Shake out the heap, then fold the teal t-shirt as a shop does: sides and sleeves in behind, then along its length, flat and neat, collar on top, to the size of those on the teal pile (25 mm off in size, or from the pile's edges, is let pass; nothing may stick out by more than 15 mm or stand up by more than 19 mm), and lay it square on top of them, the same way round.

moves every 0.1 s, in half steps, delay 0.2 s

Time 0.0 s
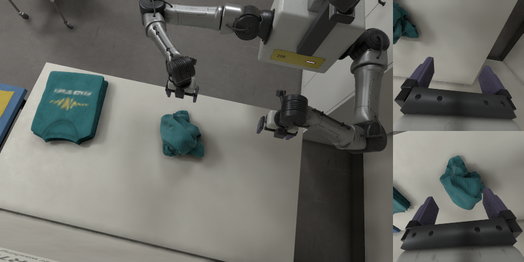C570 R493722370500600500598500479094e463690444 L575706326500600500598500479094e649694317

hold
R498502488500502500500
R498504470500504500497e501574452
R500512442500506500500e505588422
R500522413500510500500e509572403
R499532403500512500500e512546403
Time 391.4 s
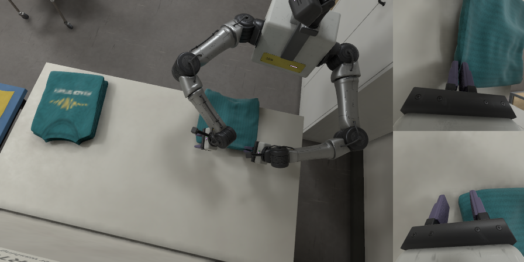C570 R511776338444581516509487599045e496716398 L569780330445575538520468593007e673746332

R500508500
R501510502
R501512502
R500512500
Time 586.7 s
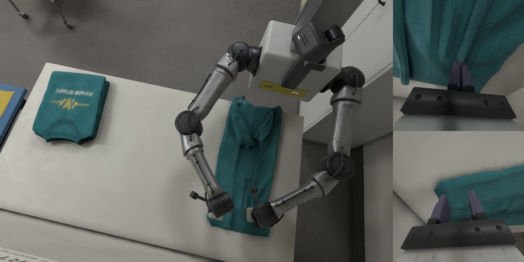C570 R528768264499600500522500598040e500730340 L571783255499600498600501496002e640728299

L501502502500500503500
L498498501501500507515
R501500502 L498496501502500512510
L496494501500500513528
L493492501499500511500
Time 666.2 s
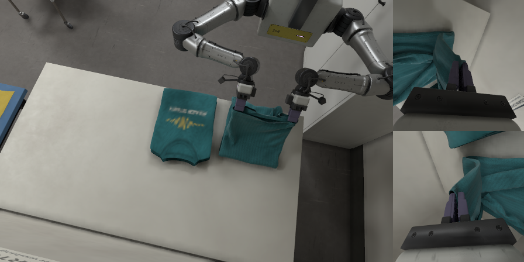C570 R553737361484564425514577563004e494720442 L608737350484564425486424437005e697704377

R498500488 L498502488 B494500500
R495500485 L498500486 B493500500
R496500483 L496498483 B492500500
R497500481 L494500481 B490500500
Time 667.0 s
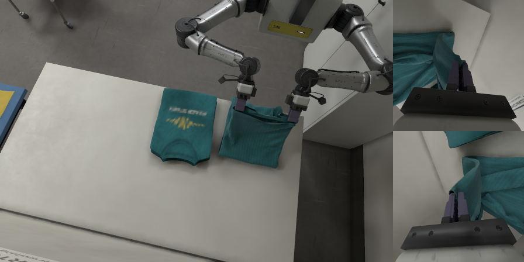C570 R553737362484564425514577563004e497720446 L608737350484565425486424437005e697705383

R495500473 L497500471 B486500501
R492500472 L494500471 B485500501
R494500471 L492500472 B485499500
R494500468 L492500470 B484499500
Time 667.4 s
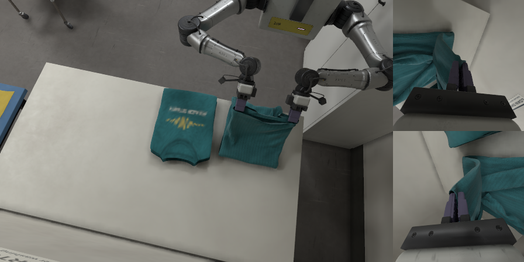C570 R553737361484564425514577563004e500720449 L609737349484564425486423437005e698706388

R491498468 L493498467 B484500500
R494500468 L496498467e489498499 B483500500
R496500467 L494500468e490494501 B483499500
R491500468 L491500468e489500499 B483499500
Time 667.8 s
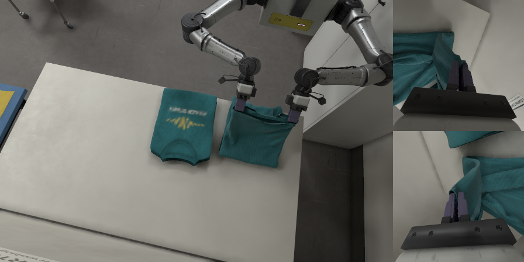C570 R553737361484564425514577563004e504721453 L609737349484564425486423437005e697707394

R488498468 L491500468e489502499 B483500500
R493498464 L494500465 B482500500
R497500466 L497500466 B482499500
R494500468 L493500467 B483499500
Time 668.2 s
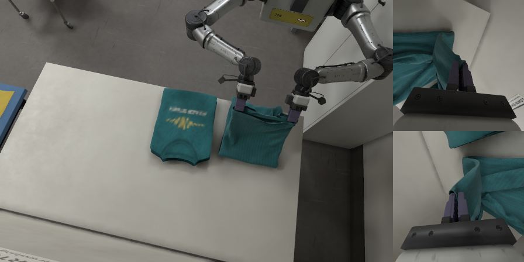C570 R553737361484564425514577563004e508721457 L608737349484564425486423437005e696706401

R490500469 L490500469 B483500500
R491500468 L491498468 B484500500
R497500469 L496498467 B484499501
R494500468 L494500468 B484499501
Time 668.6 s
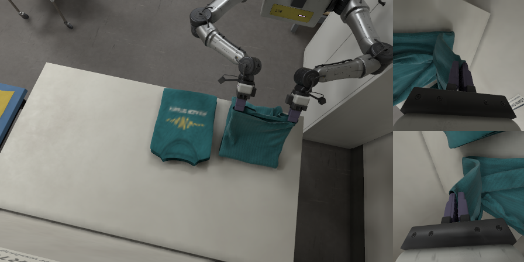C570 R553737362484564425514577563004e513721461 L608737350484564425486423437005e694707408

R491498471 L491500471 B484500500
R494498474 L494500474 B485500500
R496500474 L496500474 B487499500
R495500473 L496498474 B487499500
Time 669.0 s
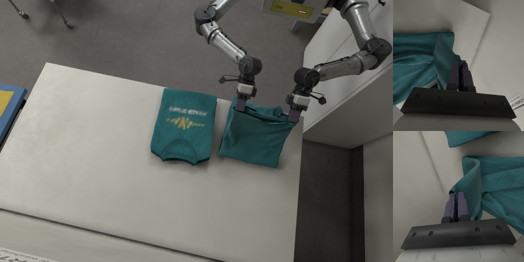C570 R553737362484564425514577563004e518721465 L609737350484564425486423437005e692709415

R492498475 L494498474 B488500500
R495498478 L495498478 B489500500
R499500480 L497500481 B490500500
R497500481 L497500481 B490500500
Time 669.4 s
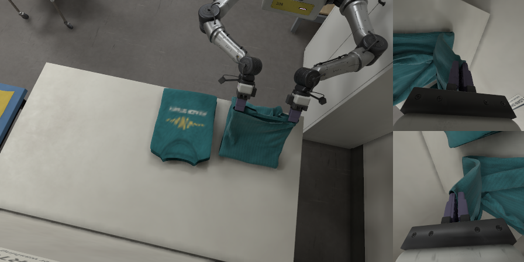C570 R553737362484564425514577563004e523721467 L609737350484564425487423437005e690709420

R497500484 L496500483 B491499500
R497500487 L497500487 B493499500
R495500488 L497500490 B494500500
R498498488 L498500488 B495500500
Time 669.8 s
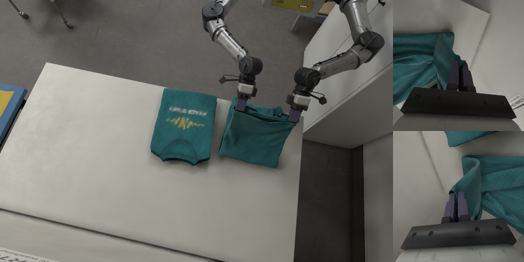C570 R554737362484564425514577563004e526721469 L609737350484564425486423437005e688710424

R501498492 L501500492 B496500500
R497500497 L499500496
R499500498
hold
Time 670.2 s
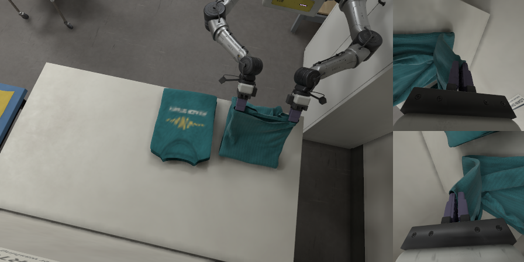C570 R554737362484564425514577563004e528721470 L609737350484564425486423437005e686711427

hold
hold
hold
hold
